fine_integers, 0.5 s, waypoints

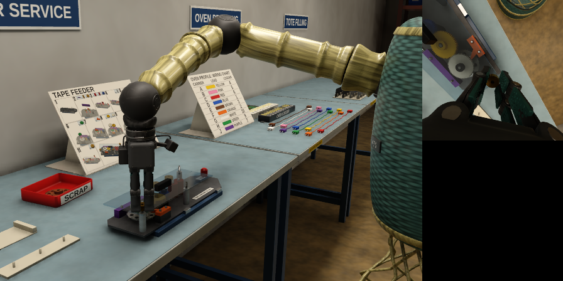R 730 50 94, 0 0 -100, -21 98 0, 22. Base. Camera 550 985 488, 3 -97 -25, -100 -3 2
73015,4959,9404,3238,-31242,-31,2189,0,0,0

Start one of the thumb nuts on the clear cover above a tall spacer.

73040,4985,9460,-12570,-28805,88,1773,8,1,4
